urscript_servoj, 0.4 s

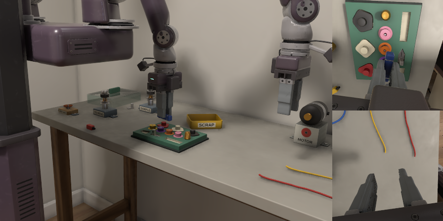R joints 56 57 -10 107 0 26 -145, 297 -543 159, 0 0 -100, -100 2 0, 40. L joints -62 57 15 86 -2 22 -36, 266 -191 83, 1 1 -100, -99 17 -1, 13. Torso joints 819. Base. Camera -479 -793 356, 75 60 -27, 63 -78 2
servoj([0.9802, 0.9988, -0.1830, 1.8710, -0.0040, 0.4515, -2.5263]) # right
rq_move(146) # right
servoj([-1.0785, 0.9926, 0.2652, 1.4979, -0.0273, 0.3834, -0.6327]) # left
rq_move(220) # left
set_torso([0.819])
set_base([0.000, 0.000, 0.0000])

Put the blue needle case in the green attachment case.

servoj([0.9791, 0.9980, -0.1829, 1.8720, -0.0041, 0.4514, -2.5249]) # right
servoj([-1.1922, 1.1202, 0.1987, 1.3159, -0.0067, 0.5022, -0.3953]) # left
rq_move(254) # left
